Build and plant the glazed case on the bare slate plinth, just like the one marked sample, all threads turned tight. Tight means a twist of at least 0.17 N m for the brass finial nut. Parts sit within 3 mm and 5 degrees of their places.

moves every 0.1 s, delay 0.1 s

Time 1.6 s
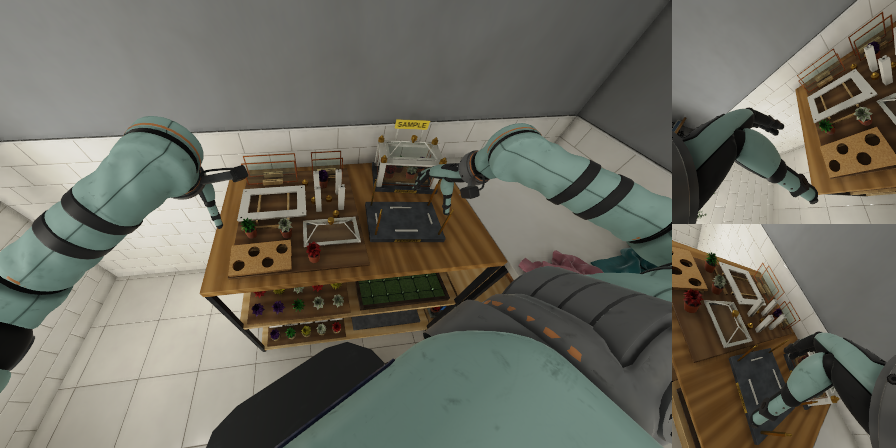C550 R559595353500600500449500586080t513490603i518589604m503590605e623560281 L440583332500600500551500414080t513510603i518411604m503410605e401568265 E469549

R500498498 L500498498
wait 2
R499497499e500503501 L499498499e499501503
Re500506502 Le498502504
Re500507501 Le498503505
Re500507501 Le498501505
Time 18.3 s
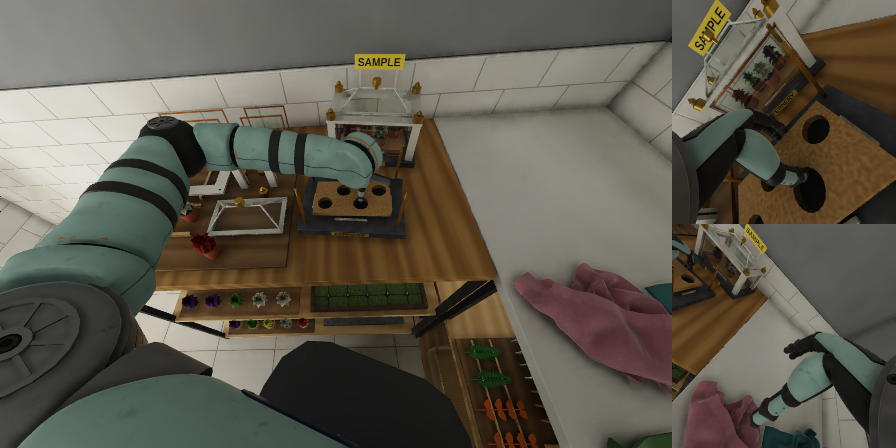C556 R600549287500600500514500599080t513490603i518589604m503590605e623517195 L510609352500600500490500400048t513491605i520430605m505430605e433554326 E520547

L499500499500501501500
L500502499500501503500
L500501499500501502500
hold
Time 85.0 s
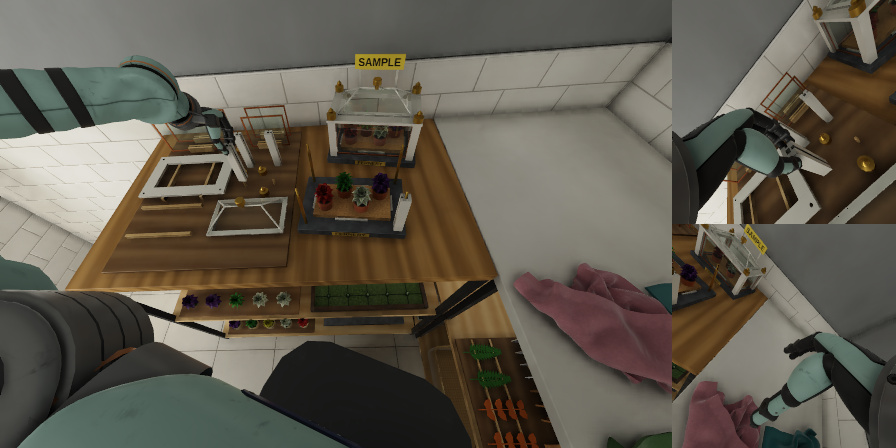C556 R600549288500600500514500599080t513490603i518589604m503590605e623517196 L431582368500600500492500400016t513476605i520447605m506447606e383521288 E520547

L519487499500519500500
L519487499501518500500
L519486498501518499500t500494498
L519486498500518499500
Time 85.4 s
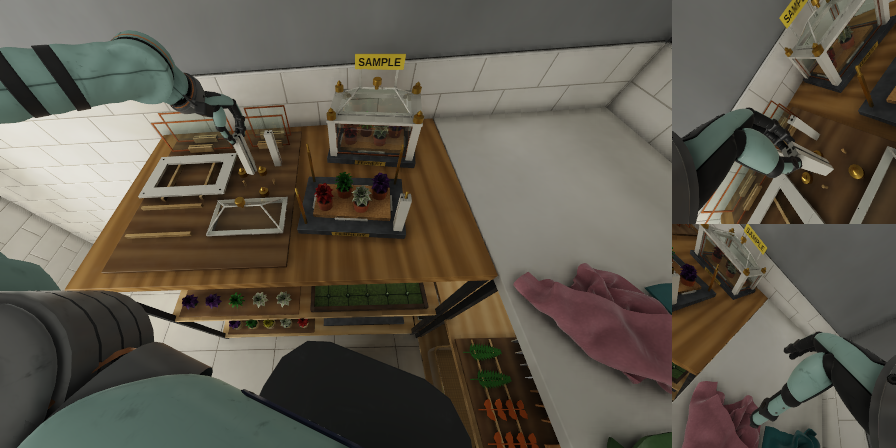C556 R600549288500600500514500599080t513490603i518589604m503590605e623517196 L440576367500600500465500406016t513476605i520447605m506447606e384520290 E520547

L519486499500518500500
L519486499500518500500
L519487498500519500500
L519487498500519500500e511493511
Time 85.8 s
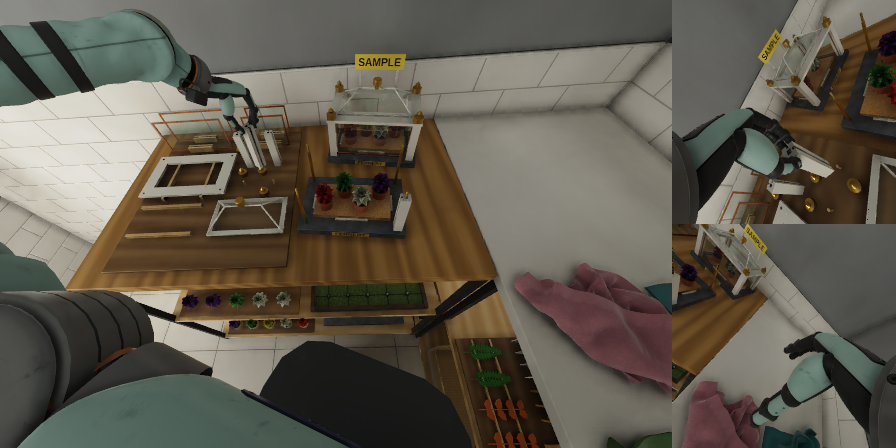C556 R600549288500600500514500599080t513490603i518589604m503590605e623517196 L448571367500600500440500420016t513476604i520447605m506447606e387518293 E520547

L519486499500518500500
L519486499500518500500
L519487498500518499500
L518487498500518499500
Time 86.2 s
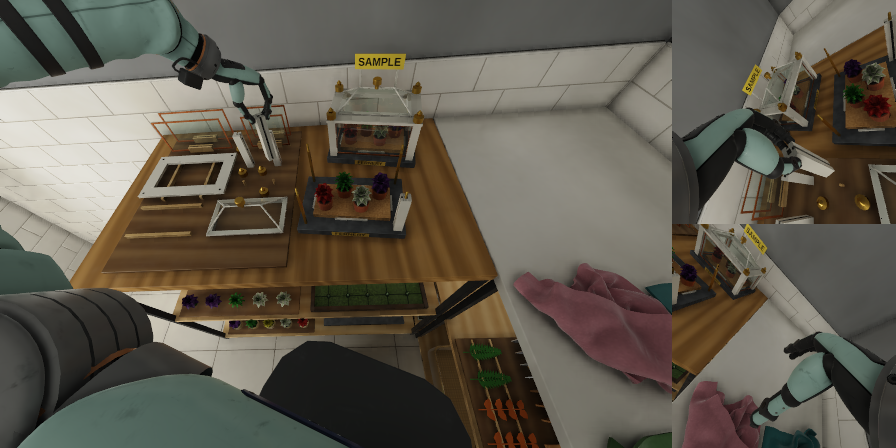C556 R600549287500600500514500599080t513490603i518589604m503590605e623517196 L457565367500600500420500440016t513476604i520447605m506447606e391516298 E520547

L518486498500518500500
L519486499500518500500
L519487499500518500500
L519487498500519500500
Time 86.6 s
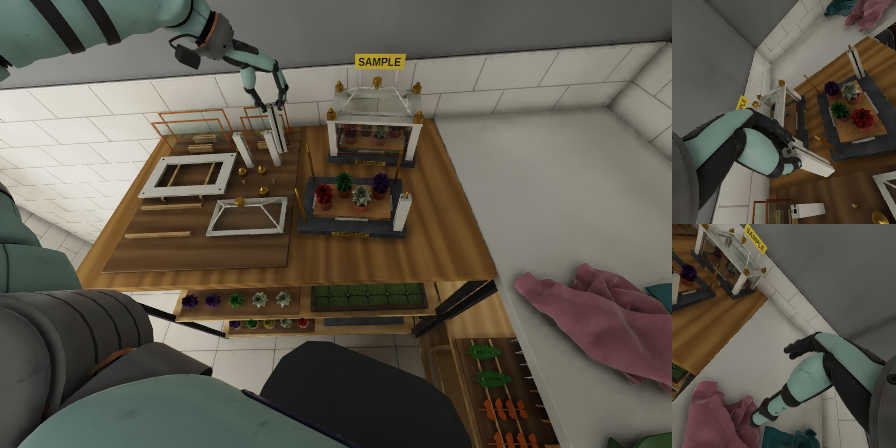C556 R600549287500600500514500599080t513490603i518589604m503590605e623517196 L465560367500600500406500465016t513476604i520447605m506447606e397515304 E520547

L519487498500519500500
L519487499500518500500
L518489499500517499500
L516494498501515499500e518507515
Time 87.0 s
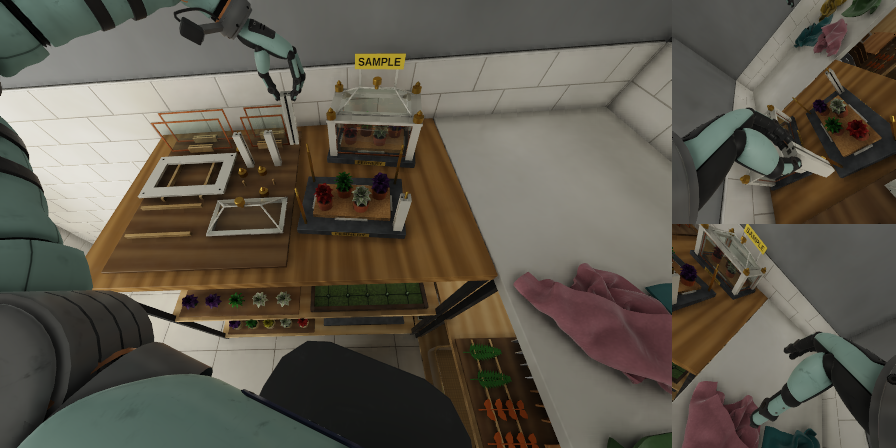C556 R600549287500600500514500599080t513490603i518589604m503590605e623517195 L474555367500600499400500494016t513476604i520447605m506447606e406515311 E520547

L510504498501509500500e511511512
L503512499500504500500e503514507
L500509499
hold
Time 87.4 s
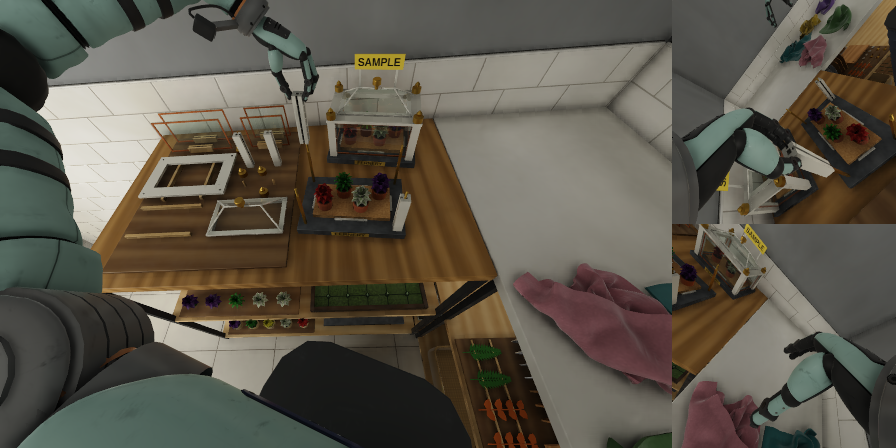C556 R600549287500600500514500599080t513490603i518589604m503590605e623517195 L479556366500600500400500509016t513476604i520447605m506447606e410519315 E520547

hold
hold
L499500499500499499500
L499501499500499498500
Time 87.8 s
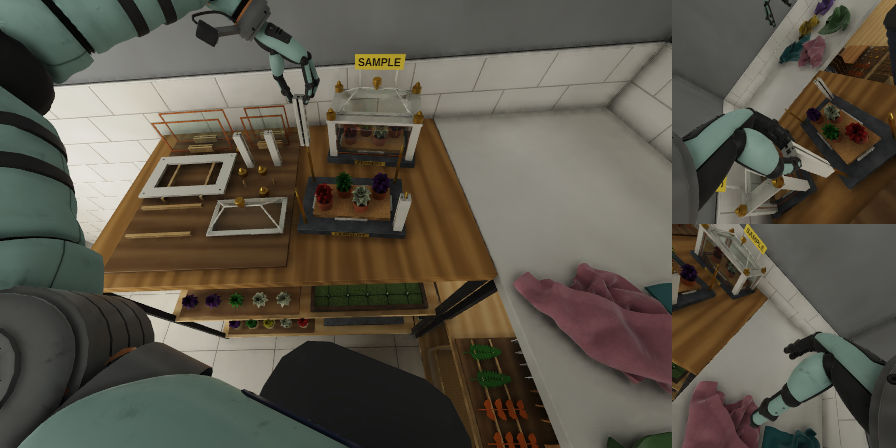C556 R600549287500600500514500599080t513490603i518589604m503590605e623517196 L479557366501600500400501510016t513476604i520447605m506447606e410520315 E520547

L499502499499499498500e497508500
L499502499499499498500e498510502
hold
hold
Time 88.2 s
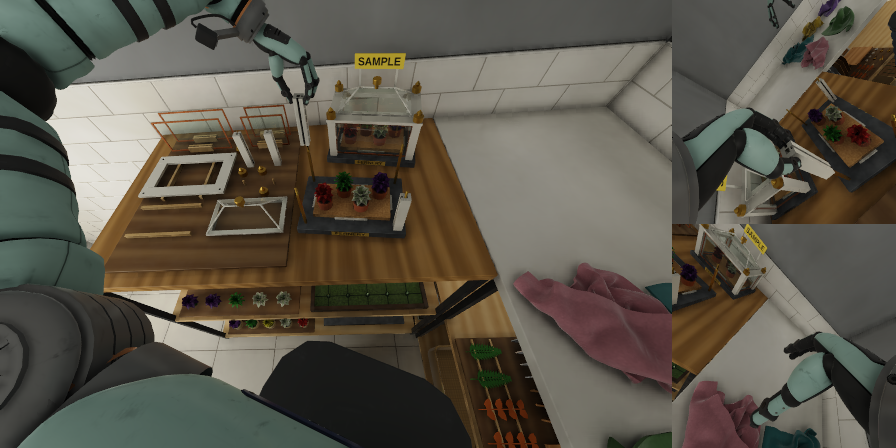C556 R600549287500600500514500599080t513490603i518589604m503590605e623517196 L479557366504600499400504508016t512476604i520447605m506447605e409522315 E520547

hold
hold
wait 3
Lt500496499m499503498
L499499499
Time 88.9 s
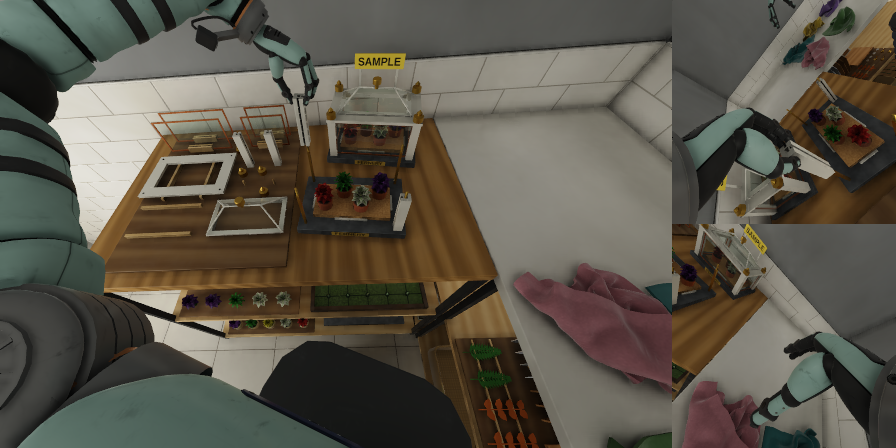C556 R600549287500600500514500599080t513490603i518589604m503590605e623517196 L479558366504600499400504508015t512475604i520448605m506447605e409522315 E520547

L498498499500499498500
L498497500499499496500
hold
L499498499
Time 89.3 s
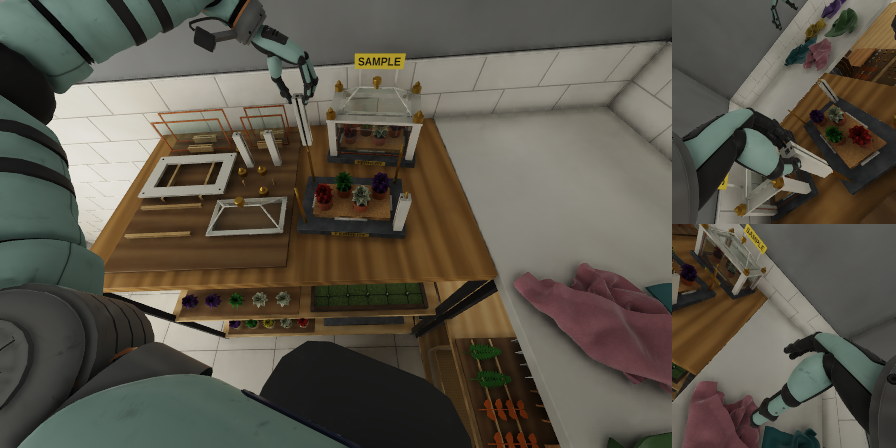C556 R600549287500600500514500599080t513490603i518589604m503590605e623517195 L479557366507600498400507507016t512476604i520448605m505447605e408523315 E520547

hold
hold
Lm500502499
hold
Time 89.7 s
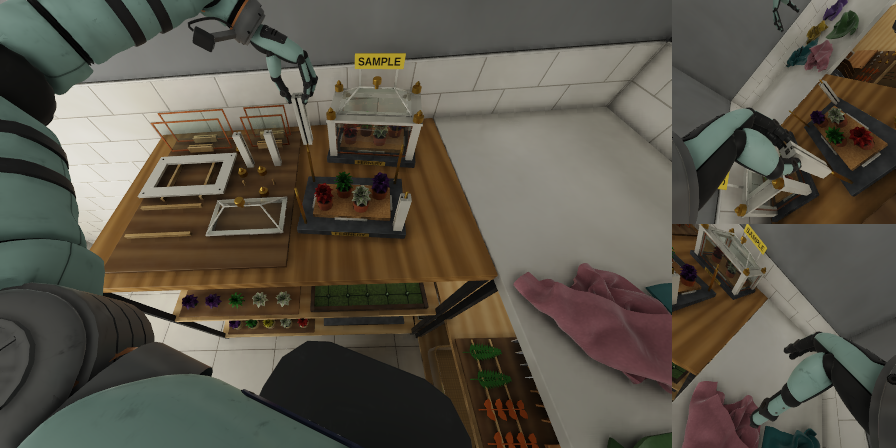C556 R600549287500600500514500599080t513490603i518589604m503590605e623517195 L478557366507600498401507507016t512476604i520448605m505447605e407523315 E520547

hold
hold
hold
L500498499499500501500e503504503
L501498499498500502500e506505505
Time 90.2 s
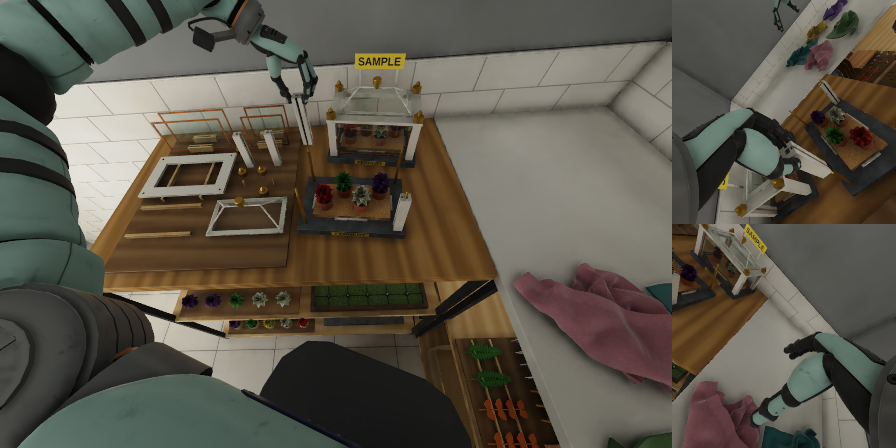C556 R600549287500600500514500599080t513490603i518589604m503590605e623517195 L478557366507600498401507507016t512476604i520448605m505447605e408523315 E520547

L501498499498500503500e507503505
L501498499498500503500e507503505
hold
L499498499500500501500
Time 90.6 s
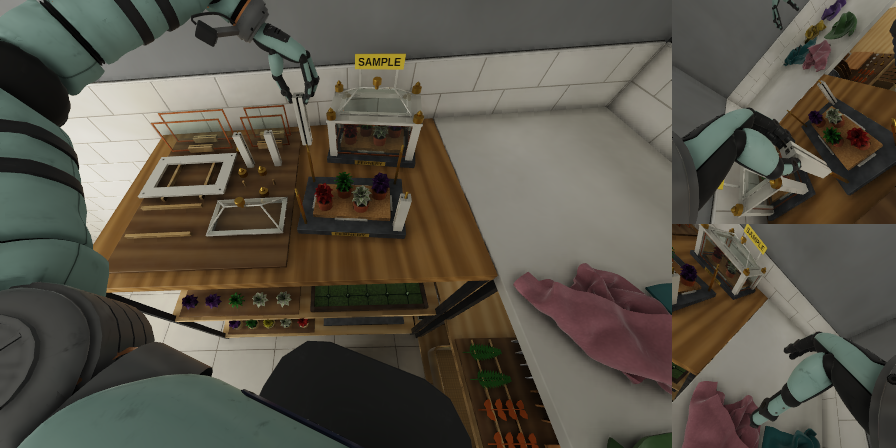C556 R600549287500600500514500599080t513490603i518589604m503590605e623517195 L479557366503600495400504507016t512476604i520448605m505447605e410524316 E520547

L499498498
hold
hold
hold
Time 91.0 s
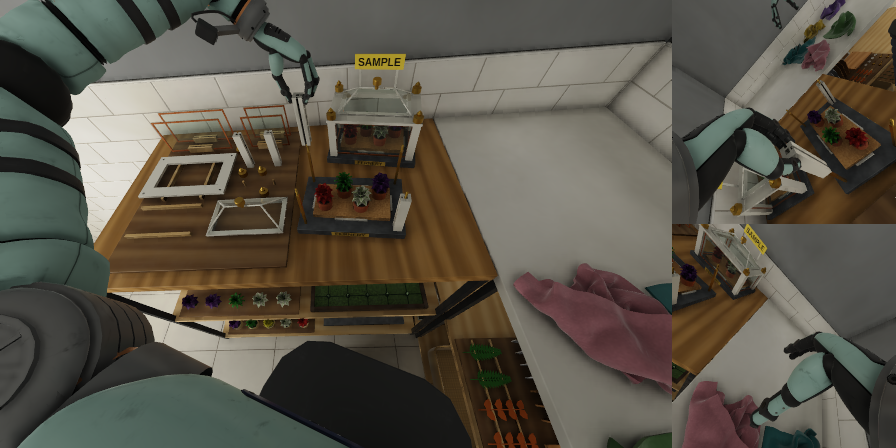C556 R600549287500600500514500599080t513490603i518589604m503590605e623517195 L479557366502600495400503507016t512476604i520448605m505447605e410524316 E520547

hold
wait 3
L500499499
Re499499502 L500501499e502507503
L499503499e501510503
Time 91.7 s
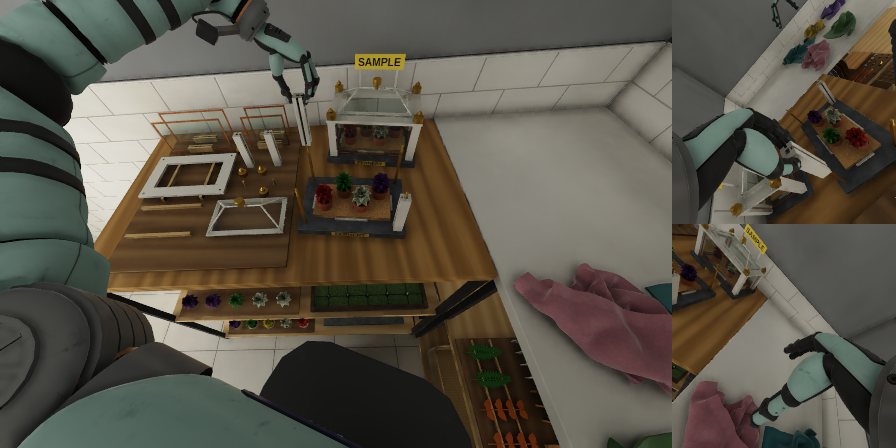C556 R600549287500600500514500599080t513490603i518589604m503590605e623517195 L479557366502600495400503507016t512476604i520448605m505447605e410524317 E520547

L499504499
L500504499
hold
hold
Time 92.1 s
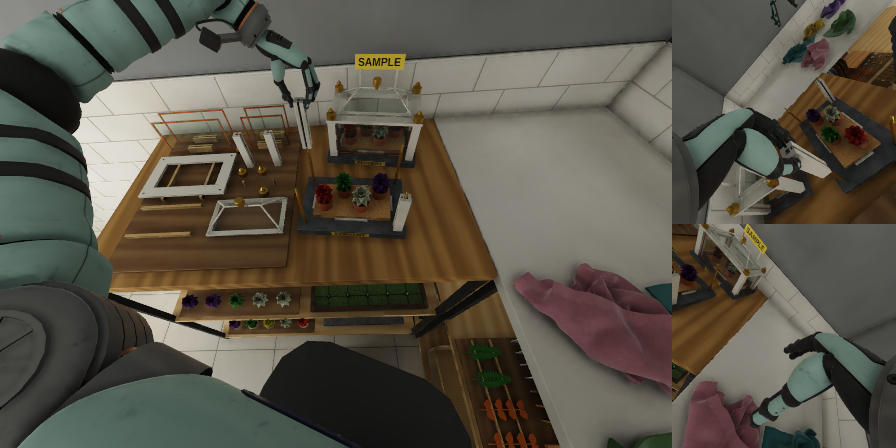C556 R600549287500600500514500599080t513490603i518589604m503590605e623517195 L479560366503600495400503507016t512476604i520448605m505447605e410527317 E520547

hold
L499507499
L499516499
L500523499
